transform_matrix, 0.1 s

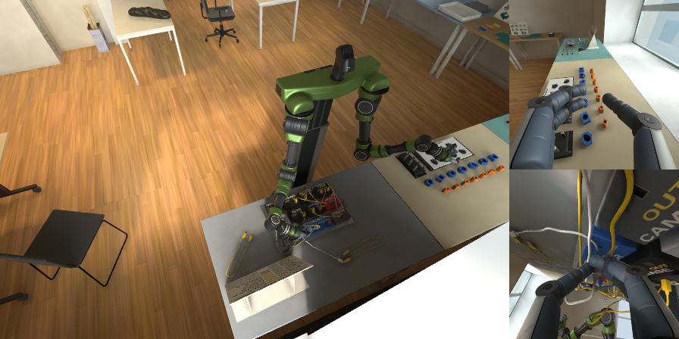R 450 -306 78, -3 69 -72, -91 -32 -27, 1, tips 0 -9 144, 12 2 142, -12 16 148. L 468 634 352, 15 93 -34, 98 -19 -9, 23, tips 0 21 145, 12 -20 146, -12 -20 146. Base. Camera 931 -788 1520, -56 22 -80, 38 93 -1
right matrix: 0.418 -0.908 -0.033 0.450 -0.647 -0.323 0.691 -0.306 -0.638 -0.267 -0.722 0.078; gripper: 0.001; thumb: 0.000 -0.009 0.144; index: 0.012 0.002 0.142; middle: -0.012 0.016 0.148
left matrix: 0.154 0.976 0.152 0.468 0.315 -0.194 0.929 0.634 0.936 -0.095 -0.338 0.352; gripper: 0.023; thumb: 0.000 0.021 0.145; index: 0.012 -0.020 0.146; middle: -0.012 -0.020 0.146
base: 0.000 0.000 0.000

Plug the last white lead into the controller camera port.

right matrix: 0.395 -0.916 -0.078 0.446 -0.634 -0.332 0.698 -0.305 -0.665 -0.226 -0.712 0.075; gripper: 0.000; thumb: 0.000 0.001 0.140; index: 0.012 0.002 0.143; middle: -0.012 0.001 0.142
left matrix: 0.153 0.976 0.152 0.468 0.316 -0.194 0.929 0.634 0.936 -0.094 -0.338 0.352
